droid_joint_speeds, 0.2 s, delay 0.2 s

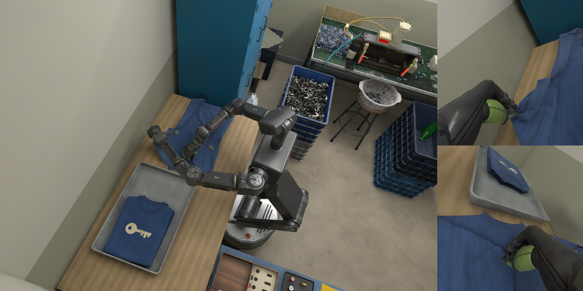R joints 72 16 -88 89 65 -50 13, 475 85 819, 0 0 -100, 45 90 0, 1, tips 15 37 125, 21 53 126, 4 53 126, -13 53 122, -27 55 109. L joints 84 20 -83 49 96 -44 -18, 709 87 920, 13 -12 -98, -75 64 -18, 0, tips 14 -40 125, 22 -51 126, 3 -50 126, -13 -47 122, -28 -49 109. Torso joints 372. Base. Camera 50 928 2490, 16 -52 -84, -90 -42 9

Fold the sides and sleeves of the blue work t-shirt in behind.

[-0.01, 0.01, 0.00, 0.01, 0.00, 0.00, 0.00, 1.00, 0.003, 0.052, -0.021, -0.002, -0.023, -0.006, 0.003, -0.002, -0.002, 0.000, 0.000, 0.000, 0.000, 0.000, 0.000, 0.00, 0.00, 0.00, 0.00, 0.00, 0.00, 0.00, 1.00, 0.000, 0.000, 0.000, 0.000, 0.000, 0.000, 0.000, 0.000, 0.000, 0.000, 0.000, 0.000, 0.000, 0.000, 0.000, 0.000, 0.000, 0.000, 0.00]
